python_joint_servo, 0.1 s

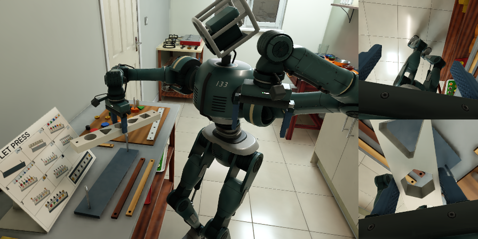R joints 85 49 -72 109 -88 104 57, 430 -207 218, -1 1 -100, 5 -100 -1, 59. L joints 157 65 -120 103 -57 115 -111, 336 351 424, 0 0 -100, 50 -86 0, 110. Torso joints 391. Base. Camera 874 621 740, -61 -64 -47, -74 68 3
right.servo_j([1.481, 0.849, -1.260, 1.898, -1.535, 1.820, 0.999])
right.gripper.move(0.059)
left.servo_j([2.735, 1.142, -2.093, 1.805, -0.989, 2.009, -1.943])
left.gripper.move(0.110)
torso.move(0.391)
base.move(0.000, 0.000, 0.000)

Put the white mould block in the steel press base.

right.servo_j([1.520, 0.772, -1.307, 1.783, -1.554, 1.795, 0.804])
right.gripper.move(0.049)
left.servo_j([2.733, 1.150, -2.096, 1.817, -0.994, 2.004, -1.940])
torso.move(0.395)
